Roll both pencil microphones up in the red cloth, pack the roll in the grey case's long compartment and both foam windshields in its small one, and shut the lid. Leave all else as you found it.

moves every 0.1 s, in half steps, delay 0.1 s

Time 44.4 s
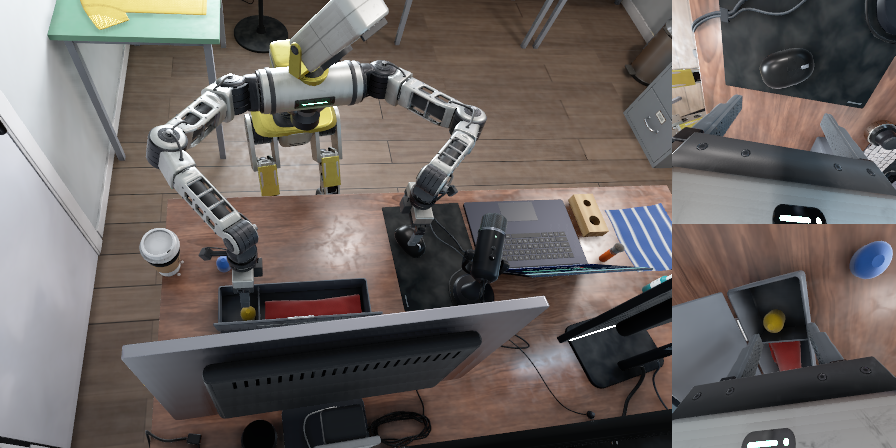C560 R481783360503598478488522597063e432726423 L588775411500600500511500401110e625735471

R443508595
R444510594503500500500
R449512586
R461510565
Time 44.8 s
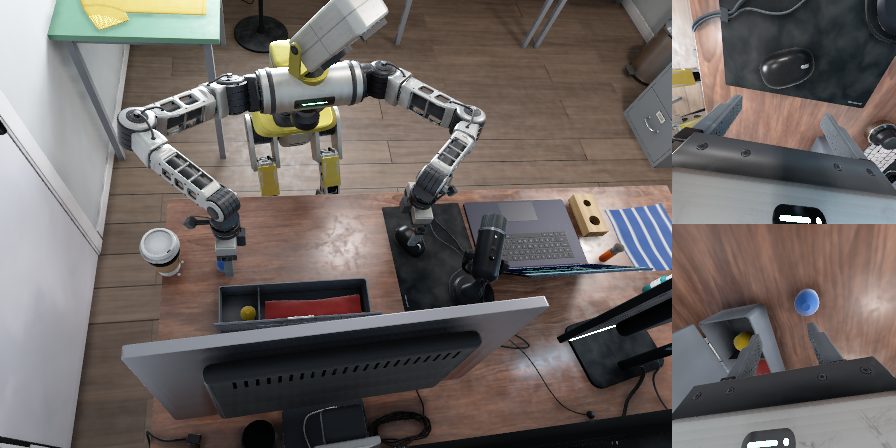C560 R469784380503598479488522597063e413727435 L588775411500600500511500401110e625735471

R474506543
R488504521
hold
hold
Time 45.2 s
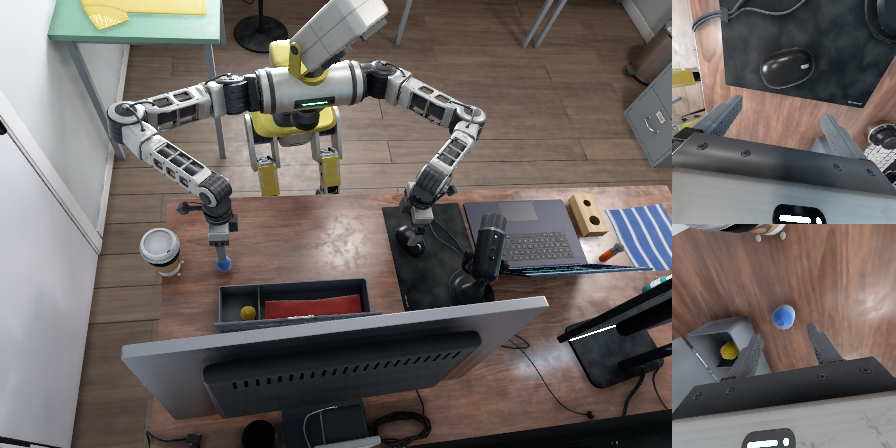C560 R464785388503598479488521597063e405731442 L588775411500600500511500401110e625735471

hold
hold
R499524496
R500548490
R502560486e506504491
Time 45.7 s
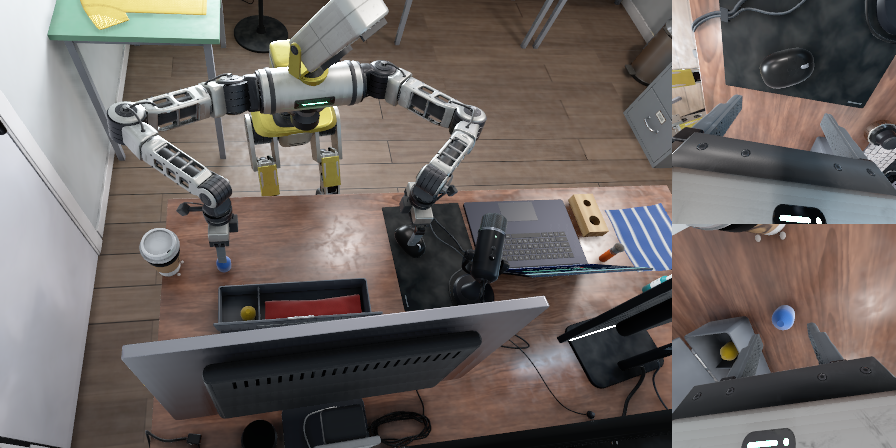C560 R464787387503598479488521597063e405731442 L588775411500600500511500401110e625735471

R502560486e507504490
R500552490
R501542494500500500463
R501522494
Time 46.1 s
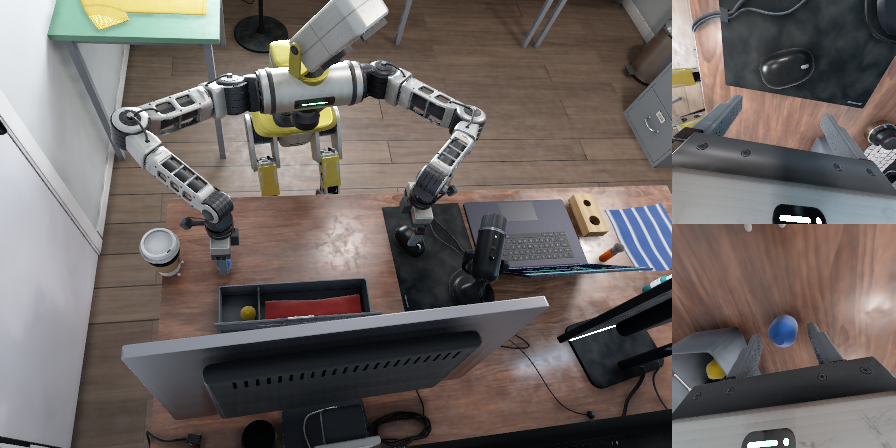C560 R464799385502598480488520597063e407733439 L588775411500600500511500401110e625735471

hold
R500504497
hold
R500502497
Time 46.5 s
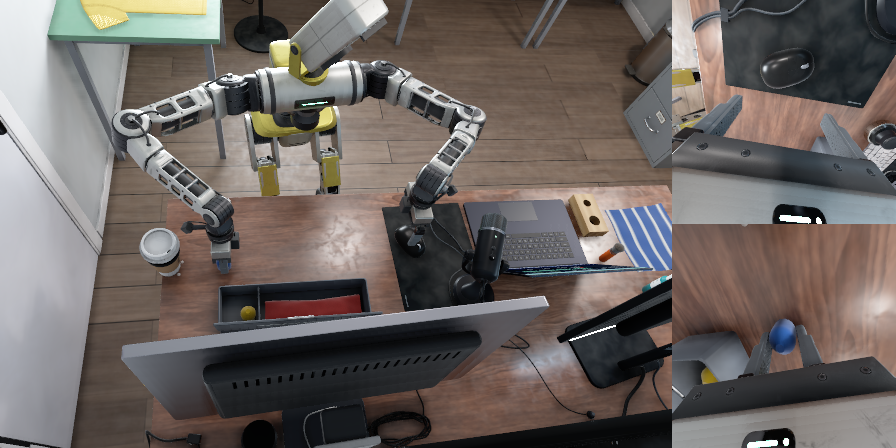C560 R465802384503598479488521597032e407734438 L588775411500600500511500401110e624735471

hold
hold
R499502498500500500495
hold
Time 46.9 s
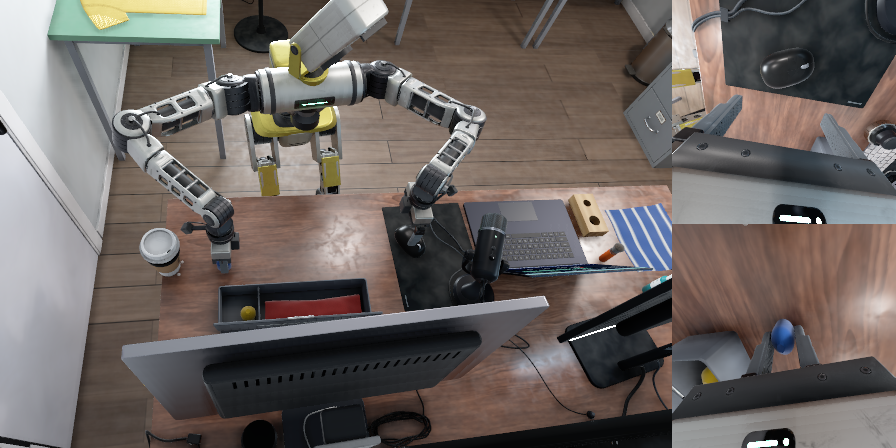C560 R465802384503598480488521597029e408734438 L588775411500600500511500401110e624735471

R499498498
R500478500500500500508
R500452500
R502428496
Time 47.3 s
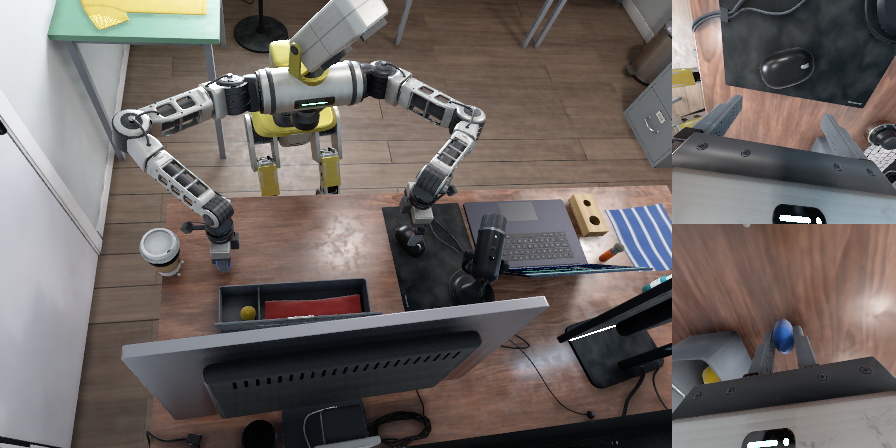C560 R464800383502598480488520597026e407733439 L588775411500600500511500401110e624735471

R502418489500500500490
R502430486500500500509
R502452486500500500510
R502476489
